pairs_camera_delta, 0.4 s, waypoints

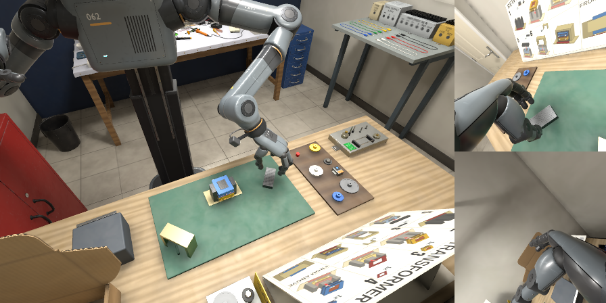R -430 -96 430, 86 43 -28, -51 74 -44, 96, tips 17 -13 122, 29 106 123, 6 107 125, -18 107 121. L 137 50 749, 2 70 71, -96 -18 20, 45, tips 17 -16 123, 26 -78 125, 6 -78 125, -13 -40 67. Base. Camera 637, -3 -70 -71

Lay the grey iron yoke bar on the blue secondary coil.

R: position x=+0 y=+0 z=+0 | L: position x=-1 y=+30 z=+29 rotation rx=+0.0 ry=+0.5 rz=+0.1 grip=-1 thumb thumb_x=+0 thumb_y=+0 thumb_z=+0 index index_x=+0 index_y=+0 index_z=+0 middle middle_x=+0 middle_y=+0 middle_z=+1 ring ring_x=+0 ring_y=+0 ring_z=-1 | base forward=+0 left=+0 turn_left=+0.0
